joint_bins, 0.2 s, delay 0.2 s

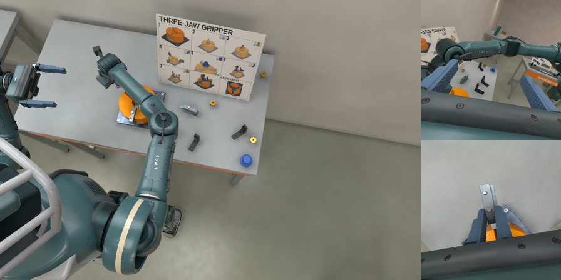R joints 77 -4 -86 55 -101 64 -5, 560 126 122, 17 34 -92, 89 -46 -1, 16. L joints 19 25 14 121 -72 85 -30, 393 160 362, 18 -98 -7, -98 -18 11, 110. Torso joints 491. Base. Camera 150 -385 1079, 25 7 -97, 23 -97 -1

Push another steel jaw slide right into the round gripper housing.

127 127 127 125 128 127 126 1 128 128 128 128 128 128 128 255 128 128 128 128
